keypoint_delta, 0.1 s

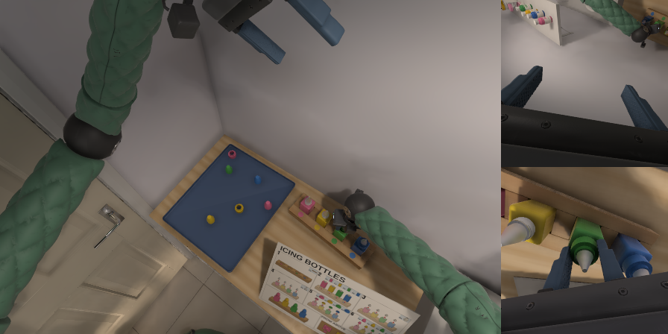R 274 1062 333, 0 100 1, 99 0 -16, 35. L 47 256 323, 72 67 -18, -48 68 55, 110. Base. Camera 1169, -5 87 49, 100 6 0

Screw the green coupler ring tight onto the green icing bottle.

R499500501521500516483500481 L500500500 B500500500
